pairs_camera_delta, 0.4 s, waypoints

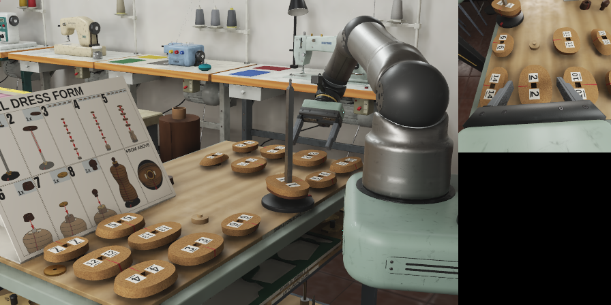R 219 -28 1640, -37 85 -38, -85 -14 51, 91. Base. Camera 492, -1 -96 -27

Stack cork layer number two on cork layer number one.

position x=-5 y=+35 z=+2
